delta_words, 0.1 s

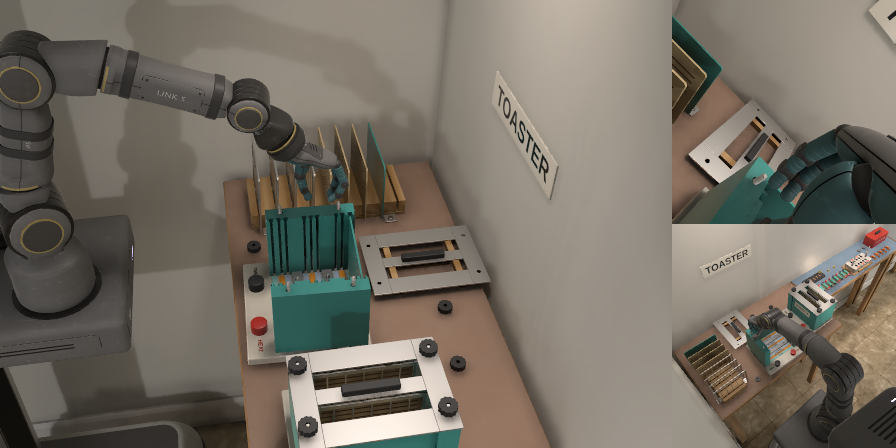R -24 816 1024, 0 100 0, 99 0 14, 25, tips 13 20 105, 18 58 106, 3 58 105. Base. Camera 1009, 0 65 76, 100 0 0

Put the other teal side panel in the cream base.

R right 33 up 1 away 74 ccw 1 tipright 4 open 1t500500500i500500500m500500500 B500500500
